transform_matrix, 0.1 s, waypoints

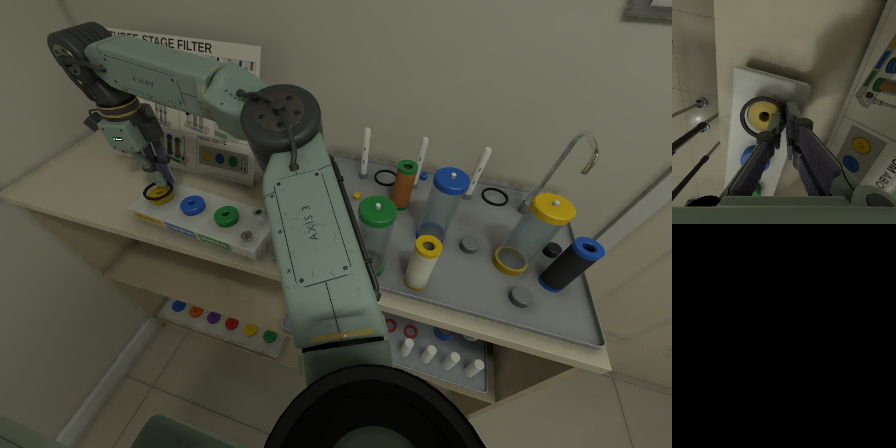R 579 537 919, 0 0 -100, 98 18 -1, 5. Base. Head 18 49. Camera 230 24 1326, 62 20 -75, 31 -95 0
matrix: -0.184 0.983 -0.004 0.579 0.983 0.184 -0.004 0.537 -0.003 -0.005 -1.000 0.919; gripper: 0.005
base: 0.000 0.000 0.000
head: 0.313 0.855

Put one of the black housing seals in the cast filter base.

matrix: -0.174 0.985 -0.004 0.579 0.985 0.174 -0.003 0.537 -0.002 -0.005 -1.000 0.918; gripper: 0.000
head: 0.305 0.842
